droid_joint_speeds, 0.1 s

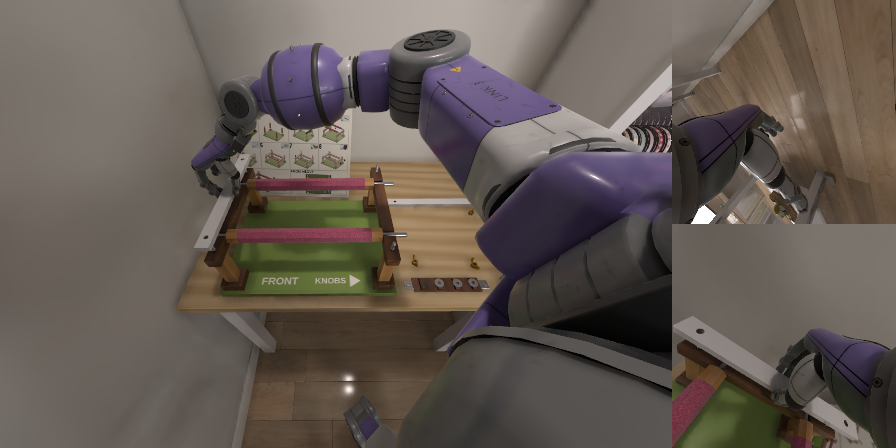R joints 118 38 -104 79 104 -43 -14, 614 -109 973, 0 1 -100, 64 77 1, 22, tips 15 25 124, 24 62 126, 7 63 126, -11 43 56. L joints 15 26 -96 32 97 -33 74, -195 246 483, -65 -65 -40, 31 -70 64, 96, tips 15 12 123, 21 -106 124, 4 -106 125, -13 -107 122. Torso joints 445. Base. Head -40 50. Camera 140 -50 1325, 49 -42 -76, -64 -76 0

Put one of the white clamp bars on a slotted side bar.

[-0.03, -0.03, 0.00, -0.04, 0.00, 0.01, -0.01, 0.92, 0.000, 0.000, 0.000, 0.000, 0.000, 0.000, 0.000, 0.000, 0.000, 0.000, 0.000, 0.000, 0.00, 0.00, 0.00, 0.00, 0.00, 0.00, 0.00, 0.00, 0.000, 0.000, 0.000, 0.000, 0.000, 0.000, 0.000, 0.000, 0.000, 0.000, 0.000, 0.000, 0.000, 0.000, 0.000, 0.00, 0.00, 0.00]
